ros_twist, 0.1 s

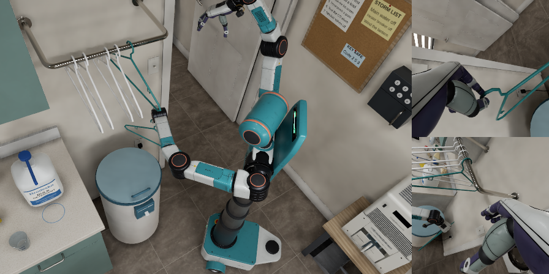R 363 -269 1660, 0 0 -100, 100 0 0, 93, tips 15 -10 122, 21 103 119, 4 105 123, -13 105 119, -28 101 98. L 592 -226 1040, 48 -4 -88, 22 97 7, 0, tips 15 -38 123, 16 -57 121, 6 -37 87, -9 -31 78, -18 -32 70. Camera 264 890 2439, 1 -61 -79, -97 -20 14

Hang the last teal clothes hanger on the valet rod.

right_twist: {linear: {x: -0.002, y: -0.001, z: 0.000}, angular: {x: 0.00, y: 0.00, z: 0.00}}
right_gripper: {position: 0.093}
right_thumb: {thumb_x: 0.000, thumb_y: 0.000, thumb_z: 0.000}
right_index: {index_x: 0.000, index_y: 0.000, index_z: 0.000}
right_middle: {middle_x: 0.000, middle_y: 0.000, middle_z: 0.000}
right_ring: {ring_x: 0.000, ring_y: 0.000, ring_z: 0.000}
right_little: {little_x: 0.000, little_y: 0.000, little_z: 0.000}
left_twist: {linear: {x: -0.051, y: -0.027, z: 0.176}, angular: {x: 0.00, y: -0.17, z: -0.12}}
left_gripper: {position: 0.001}
left_thumb: {thumb_x: 0.000, thumb_y: 0.000, thumb_z: 0.000}
left_index: {index_x: 0.000, index_y: 0.000, index_z: 0.000}
left_middle: {middle_x: 0.000, middle_y: 0.000, middle_z: 0.000}
left_ring: {ring_x: 0.000, ring_y: 0.000, ring_z: 0.000}
left_little: {little_x: 0.000, little_y: 0.000, little_z: 0.000}
